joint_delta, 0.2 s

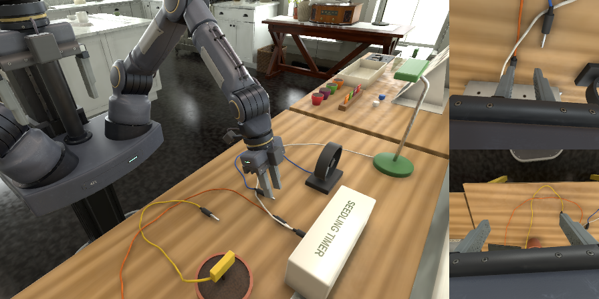R joints -18 6 16 92 -18 93 34, 354 -131 349, 0 0 -100, 0 100 0, 110. L joints -8 48 -2 80 -31 36 22, 634 155 76, 35 -2 -94, 7 100 0, 30. Torso joints 525. Base. Camera 833 -281 529, -51 64 -58, 80 60 -3

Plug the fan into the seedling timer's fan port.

L512454480604485439507500
